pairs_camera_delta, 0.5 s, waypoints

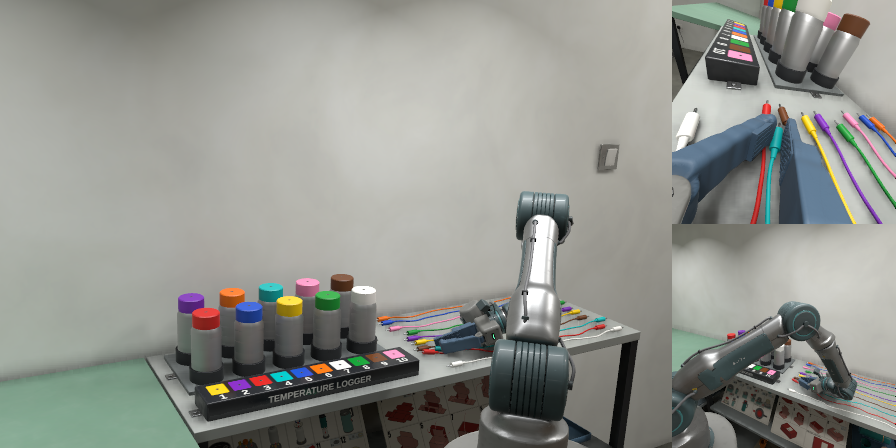R 264 304 1738, -94 35 0, -9 -25 96, 11. Base. Camera 691, 3 -97 -22

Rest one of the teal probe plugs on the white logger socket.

position x=-9 y=-47 z=-18 rotation rx=+2.8 ry=-4.9 rz=-6.7 grip=-11 | base forward=+0 left=+0 turn_left=+0.0
